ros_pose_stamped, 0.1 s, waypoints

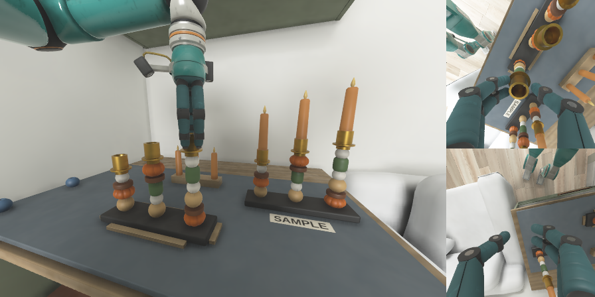R 391 -70 294, 1 -1 -100, -36 93 -1, 34, tips 0 -26 146, 12 25 147, -12 25 147. L 322 310 210, 0 0 -100, 52 85 0, 33, tips 0 26 145, 12 -25 146, -12 -24 147. Base. Head 46 11. Camera 170 67 243, 68 70 -19, 72 -70 0
right_pose: {position: {x: 0.3911, y: -0.0698, z: 0.2941}, orientation: {x: -0.185, y: 0.983, z: -0.004, w: 0.003}}
right_gripper: {position: 0.0341}
right_thumb: {thumb_x: 0.0000, thumb_y: -0.0262, thumb_z: 0.1458}
right_index: {index_x: 0.0115, index_y: 0.0250, index_z: 0.1468}
right_middle: {middle_x: -0.0115, middle_y: 0.0251, middle_z: 0.1465}
left_pose: {position: {x: 0.3224, y: 0.3096, z: 0.2098}, orientation: {x: -0.269, y: -0.963, z: -0.001, w: 0.001}}
left_gripper: {position: 0.0334}
left_thumb: {thumb_x: 0.0000, thumb_y: 0.0257, thumb_z: 0.1453}
left_index: {index_x: 0.0115, index_y: -0.0250, index_z: 0.1465}
left_middle: {middle_x: -0.0115, middle_y: -0.0245, middle_z: 0.1468}
base: {forward: 0.0000, left: 0.0000, turn_left: 0.000}
head: {pan: 0.800, tilt: 0.193}

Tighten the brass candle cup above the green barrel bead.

right_pose: {position: {x: 0.3908, y: -0.0703, z: 0.2940}, orientation: {x: -0.188, y: 0.982, z: -0.002, w: 0.003}}
right_gripper: {position: 0.0339}
right_thumb: {thumb_x: 0.0000, thumb_y: -0.0256, thumb_z: 0.1454}
right_index: {index_x: 0.0115, index_y: 0.0249, index_z: 0.1468}
right_middle: {middle_x: -0.0115, middle_y: 0.0253, middle_z: 0.1465}
left_pose: {position: {x: 0.3217, y: 0.3103, z: 0.2098}, orientation: {x: -0.055, y: -0.999, z: -0.001, w: 0.001}}
left_gripper: {position: 0.0268}
left_thumb: {thumb_x: 0.0000, thumb_y: 0.0207, thumb_z: 0.1453}
left_index: {index_x: 0.0115, index_y: -0.0200, index_z: 0.1464}
left_middle: {middle_x: -0.0115, middle_y: -0.0185, middle_z: 0.1468}
base: {forward: -0.0002, left: 0.0002, turn_left: 0.000}
head: {pan: 0.797, tilt: 0.194}
